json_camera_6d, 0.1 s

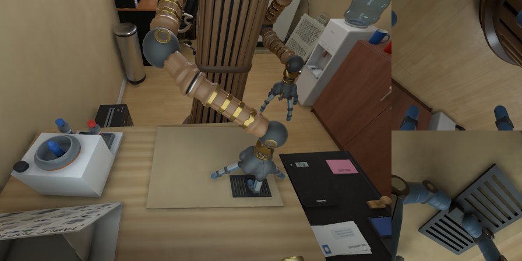R 218 195 758, -4 65 76, 3 76 -65, 29, tips 0 -25 163, 140 0 163, 0 24 163, -146 0 158. L 511 -150 1126, 7 64 76, -97 22 -10, 195, tips 0 110 179, 110 0 179, 0 -110 179, -110 0 179. Base. Camera 1492, 4 -65 -76
{"right": {"position": [0.218, 0.195, 0.758], "rotation": [0.999, 0.004, 0.048, 0.029, 0.761, -0.648], "gripper": 0.029, "thumb": [0.000, -0.025, 0.163], "index": [0.140, 0.000, 0.163], "middle": [0.000, 0.024, 0.163], "ring": [-0.146, 0.000, 0.158]}, "left": {"position": [0.511, -0.150, 1.126], "rotation": [0.232, 0.734, -0.639, -0.970, 0.220, -0.099], "gripper": 0.195, "thumb": [0.000, 0.110, 0.179], "index": [0.110, 0.000, 0.179], "middle": [0.000, -0.110, 0.179], "ring": [-0.110, 0.000, 0.179]}, "base": [0.000, 0.000, 0.000]}

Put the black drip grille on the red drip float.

{"right": {"position": [0.218, 0.195, 0.758], "rotation": [0.999, 0.004, 0.049, 0.029, 0.762, -0.647], "gripper": 0.019, "thumb": [0.000, -0.020, 0.163], "index": [0.145, 0.000, 0.158], "middle": [0.000, 0.019, 0.163], "ring": [-0.146, 0.000, 0.158]}, "left": {"position": [0.511, -0.150, 1.126], "rotation": [0.232, 0.734, -0.639, -0.970, 0.220, -0.100], "gripper": 0.195, "thumb": [0.000, 0.110, 0.179], "index": [0.110, 0.000, 0.179], "middle": [0.000, -0.110, 0.179], "ring": [-0.110, 0.000, 0.179]}, "base": [0.000, 0.000, 0.000]}
